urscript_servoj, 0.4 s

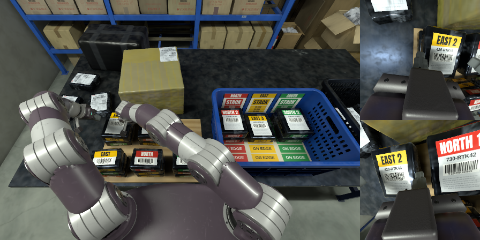R joints -48 75 7 42 -18 35 61, 521 260 154, 37 15 -92, 2 -99 -15, 0. L joints 38 50 34 53 37 38 -71, 535 450 162, 37 -19 -91, -12 -98 15, 0. Torso joints 813. Base. Head 0 55. Camera 15 4 898, 57 0 -82, 0 -100 0
servoj([-0.8340, 1.3168, 0.1146, 0.7381, -0.3155, 0.6190, 1.0730]) # right
rq_move(255) # right
servoj([0.6548, 0.8689, 0.5956, 0.9236, 0.6479, 0.6642, -1.2425]) # left
rq_move(255) # left
set_torso([0.813])
set_base([0.000, 0.000, 0.0000])
set_head([0.0017, 0.9628])

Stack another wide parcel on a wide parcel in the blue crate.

servoj([-0.8395, 1.4879, 0.0585, 0.5985, -0.3080, 0.6434, 1.0677]) # right
servoj([0.6478, 0.9756, 0.6005, 0.8553, 0.6824, 0.6317, -1.2873]) # left
set_base([0.000, 0.000, 0.0001])
